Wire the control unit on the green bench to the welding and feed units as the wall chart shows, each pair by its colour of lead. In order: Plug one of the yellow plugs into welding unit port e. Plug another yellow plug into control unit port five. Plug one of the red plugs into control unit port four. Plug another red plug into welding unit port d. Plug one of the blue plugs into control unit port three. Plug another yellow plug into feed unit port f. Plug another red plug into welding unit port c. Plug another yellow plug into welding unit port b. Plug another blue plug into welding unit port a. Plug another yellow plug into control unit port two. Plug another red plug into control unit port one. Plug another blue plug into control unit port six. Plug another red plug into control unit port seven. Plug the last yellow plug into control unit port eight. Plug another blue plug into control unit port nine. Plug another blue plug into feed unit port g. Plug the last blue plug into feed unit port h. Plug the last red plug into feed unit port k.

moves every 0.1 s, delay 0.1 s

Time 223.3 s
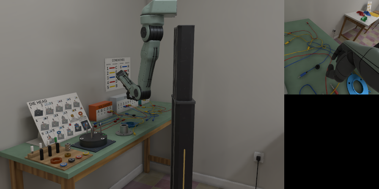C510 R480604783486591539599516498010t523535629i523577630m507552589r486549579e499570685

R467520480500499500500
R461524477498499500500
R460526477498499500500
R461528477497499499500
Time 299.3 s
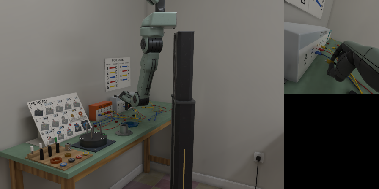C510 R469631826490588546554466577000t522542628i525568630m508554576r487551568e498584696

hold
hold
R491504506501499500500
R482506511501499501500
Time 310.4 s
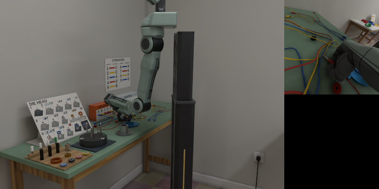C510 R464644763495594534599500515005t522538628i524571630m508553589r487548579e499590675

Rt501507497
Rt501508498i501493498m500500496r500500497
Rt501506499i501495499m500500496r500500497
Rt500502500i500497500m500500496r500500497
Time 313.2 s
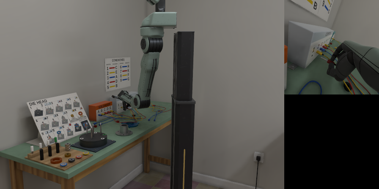C510 R464631818491590543545465582000t523542629i525568631m508554576r487551567e499586690

Rt502507497i501492496
Rt501505498i500495497
Rt501504498i500496497
hold
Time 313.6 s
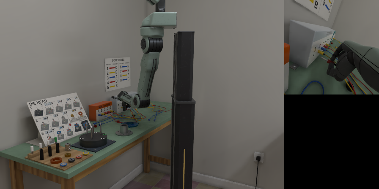C510 R464631818490590543545466582000t523542629i524568631m508554576r487551567e498586690

Rm500500501
Rr500500501
hold
R495500502500499499500
R488502506499498498500
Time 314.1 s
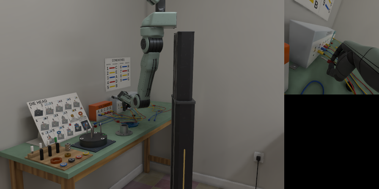C510 R463631818490590543544465583000t523542629i524568631m508554577r487551568e498586691

R485502508499497498500
R487501507499497499500
R492500505499498499500
R495499503
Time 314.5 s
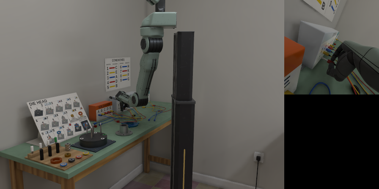C510 R457632822491591541540466585000t523542629i524568631m508554577r487552568e495584695

R496500501
R496500502
R496499502
R498500501
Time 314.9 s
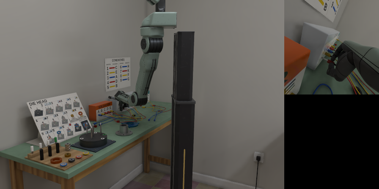C510 R456632822491591541540466585000t523542629i524568631m508554577r487552568e494583697

hold
hold
hold
R497500502t501507497i501493496m500499501r500499501
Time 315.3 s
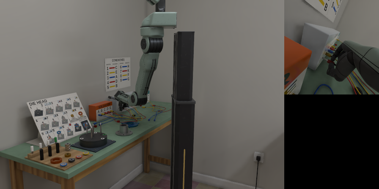C510 R456632822491591541540466585000t523542629i524568631m508554577r487552568e494583697

R494500504t502511495i502489494
R492499505t502512494i502488493r499500500
R492499504m500501499r500501499
R490499504t503515493i503485491
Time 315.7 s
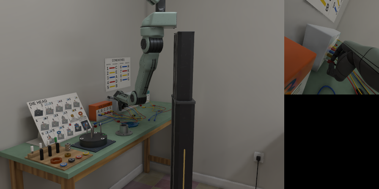C510 R453632824491591541540466585000t523542628i524568631m508553577r486551569e492581699

R490499505t503517492i504483490
R489499505t504520490i504481488m500500499r500500499
R487499505t505522488i504479486
R487499507t506524486i506477484
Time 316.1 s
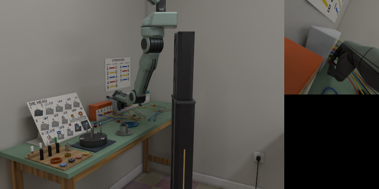C510 R451632825491591541541466585000t521543628i524568631m508554576r486552568e490580701

R487499506t506525485i506476482
R490498505t505525485i506476483
hold
hold
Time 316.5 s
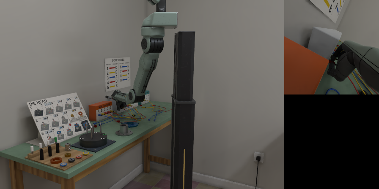C510 R450632826491591541541466585000t521543628i524568631m508554576r486552567e489579703

R495499503
R499499501
R502499499
R503499498
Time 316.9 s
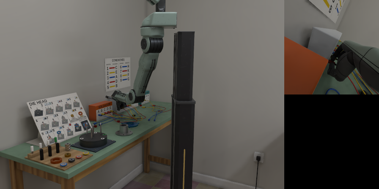C510 R450632826491591541541466585000t522543628i524568631m508554576r486552567e490580701

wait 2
R501499499
R500499500t502519489i504481487
Rt501507497i502493497
R499500500t500499500i500501500
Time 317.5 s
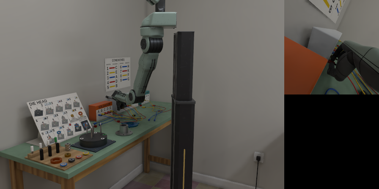C510 R450632826491591541541466585000t522543629i525568631m508554576r486552567e490580701

R499500500
Rt500499500i499501500
Ri499501500
Rt500497500i499503500
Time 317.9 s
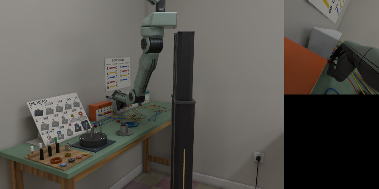C510 R450632826491591541540466585002t522541629i524569632m508554576r486552567e490580701

Rt501493500i499508499m500499504r500499503
Rt500493500m500499507r500499506
Rt500497500i499504499m500500507r500499506
R501498499t500501500m500500507r500499507
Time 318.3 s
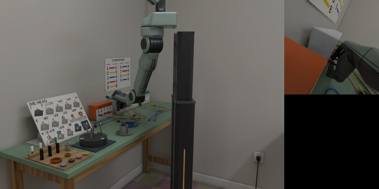C510 R450632826491591541540466585011t522534629i523577631m508553581r487550572e490580701

R507488496i500499500m500500506r500499506
R513479492m500499505r500498505
R517476490
R518480489
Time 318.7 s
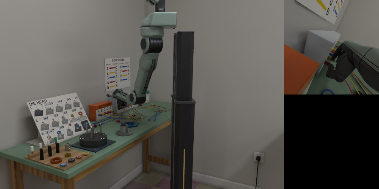C510 R454626823491591541540466585009t522536629i523576631m508552588r487548579e494583697

R511488494
R503496499m499500501
hold
hold
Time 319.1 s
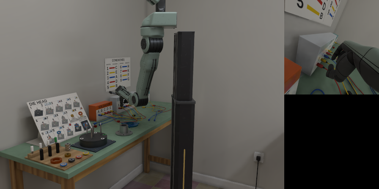C510 R458622821491591541540466585009t522536629i523576631m508552589r487548579e495584695

hold
hold
R495500487500498500500t500499500i500501500
R489501474499496501500
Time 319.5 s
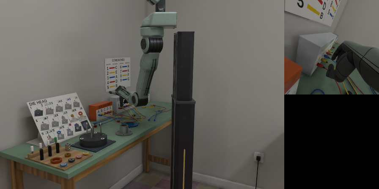C510 R457621821491591541540466585009t522536629i523576631m507552590r487548579e496585693

R486501467498491501500
R486500464497486502500
R487501465497483502500
R488501469496482502500
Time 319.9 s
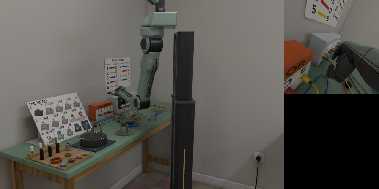C510 R451622805483592536526469591010t522536629i524577631m507552590r487548579e501589681

R488501472496482502500
R488501473496482502500
R489501474495482502500
R490500475495482502500
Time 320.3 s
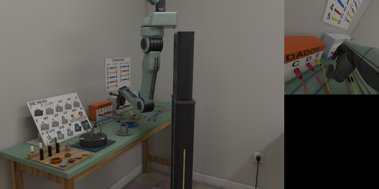C510 R445623792473593524501475597010t522535629i524577631m507552590r487548579e506591674

R489500476495482501500
R489501477495482501500
R489500477495482501500
R489501477495482500500
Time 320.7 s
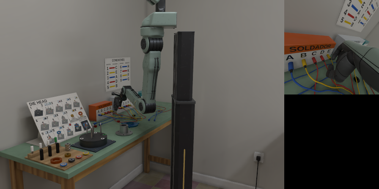C510 R440623781467594510475482595010t522535629i524577631m507552590r487548579e508591672

R489500477496482500500
R489500477496482500500
R489501476495483499500
R488501475495483499500
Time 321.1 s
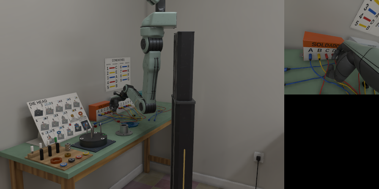C510 R435623769467594495450487586010t522535629i524577631m507552590r487548579e508591673

R487501474495482499500
R487501473495482498500
R486502472496482498500
R485504470496482498500
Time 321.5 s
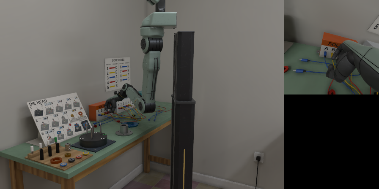C510 R430624757473595481429494570010t522535629i524577631m507552590r487548579e507591675

R484506468496483498500
R485509469496485498500
R489515477498491498500
R494518487499497499500
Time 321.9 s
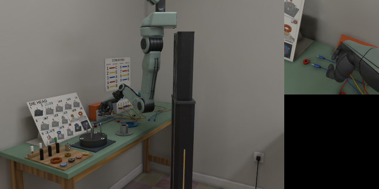C510 R423627743482594471414499552010t522535629i524577631m507552590r487548579e505591675

R498512494499499500500
hold
R500500501
hold
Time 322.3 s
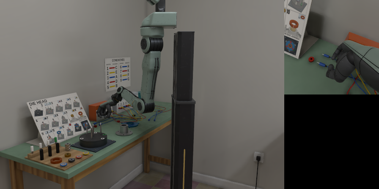C510 R423631741483594471414500550010t522535629i524577631m507552590r487548579e505591674

hold
hold
R500500499500502500500
R500500498500504500500
R500500498500503500500
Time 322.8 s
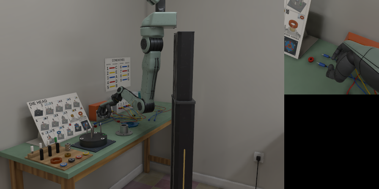C510 R422631741483594471415500552010t522535629i524577631m507552590r487548579e506591673

hold
hold
hold
hold
R496507492
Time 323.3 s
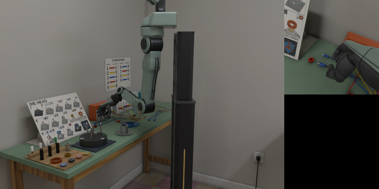C510 R422631740482594471416500554010t522535629i524577631m507552590r487548579e506591673

R491515485
R491520485
R493522489
R496520494
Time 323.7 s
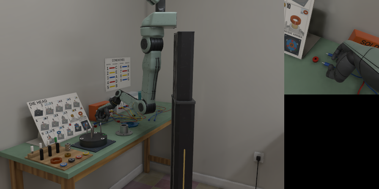C510 R419640735482594471416501554010t522535629i524577631m507552590r487548579e507591669

R499515498
R500508500
hold
hold
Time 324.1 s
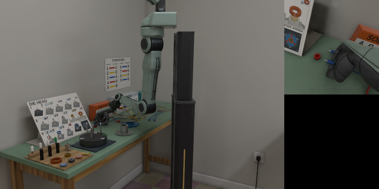C510 R419644734482594471416500554010t522535628i524577631m507552590r487548579e507591669

Rt500502500i500498500
Rt500505500i500495500
hold
Ri501495500
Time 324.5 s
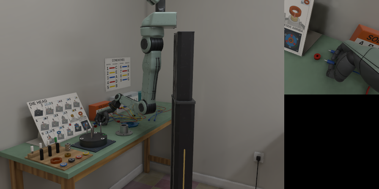C510 R419644734482594471416500554004t522539628i524574631m507552590r487548579e507591669

Ri501495500
Ri501495500
Rt500499500i500499500
Rt500501499i500498498m500500499
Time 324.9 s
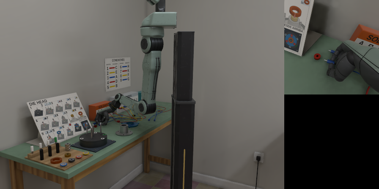C510 R419644734482594471416500554002t522540629i525570631m507552590r487548579e507591669

Rt501505497i501495496m501500496r500500497
Rt501508497i501492496r500500496
Rt501507497i501493497m500500496
Rt501508497i501493497m500500496r500500496
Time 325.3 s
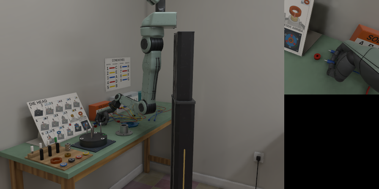C510 R419644734482594471416500554000t522541628i525568630m508552585r487548576e507591669

Ri501493497m500500496
Rt501508497m500500496r500500497
Ri501492497m500500496r500501497
R500498500
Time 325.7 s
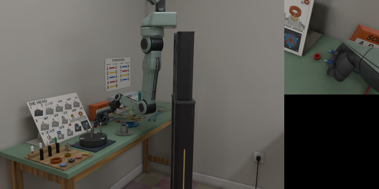C510 R419644734482594471416500554000t522541628i525568630m508552580r487548572e507591669

R501489499498500501500t501508497m500500497r500501497
R501477497496501503500
R501465494494501504500m500501498r500501498
R501456491491500505500
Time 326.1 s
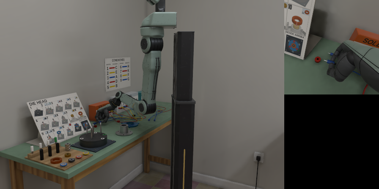C510 R419634732478592466416500555000t522541628i524568631m508552577r487550569e508591669

R499452489489500507500
R498452487488501508500m500501499r500502499
R497452486488501508500
R497451486487500508500
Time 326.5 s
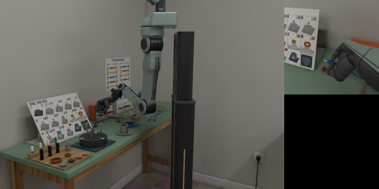C510 R418613726468582453417499556000t522541628i524568631m508554576r487552568e508591670

R497451487487500508500
R497451488487500508500
R497451491487500508500
R497450494488500508500
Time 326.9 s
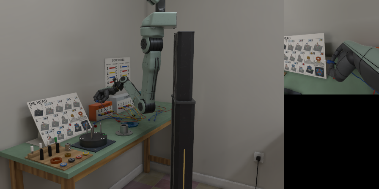C510 R416590721458567439417500556000t522541628i524568631m508554576r487552567e506591674

R497450495488500508500
R496450496487500508500
R496451496487500508500
R496451496488500508500
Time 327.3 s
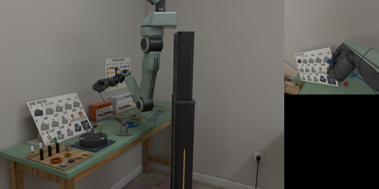C510 R414567718451550428418500557000t522541628i524568631m508554576r487552567e503589681

R496451497489501508500
R496450500490501507500
R496450505492502506500
R495451509494502505500
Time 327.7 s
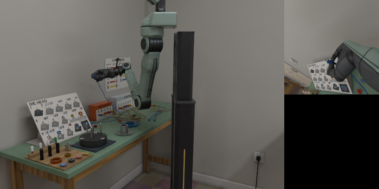C510 R412544718445534424419500558000t522541628i524568631m508554576r487552567e499587689

R495451512495502505500
R494452513495503504500
R495454512495503503500
R495455511496503503500
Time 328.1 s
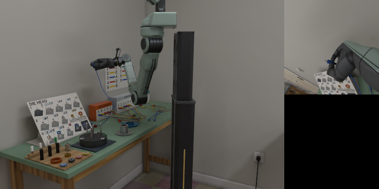C510 R410523723441525423421500561000t522541628i524568631m508554576r487552567e493580702

R496458510496503504500
R496460509497502504500
R497463508498502503500
R499465507498503503500
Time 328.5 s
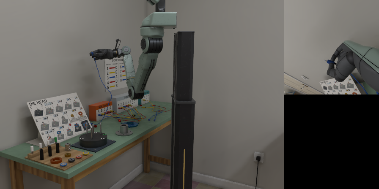C510 R408504728437519425423499564000t522541628i524568631m508554576r487552567e487572713

R500468506499503504500
R501470505499503504500
R501474505499502503500
R500478504500502502500
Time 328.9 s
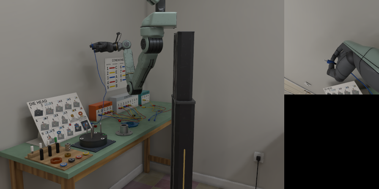C510 R408491730433514427426497567000t522541628i524568631m508554576r487552567e485566720

R500486502
hold
R500500500
hold
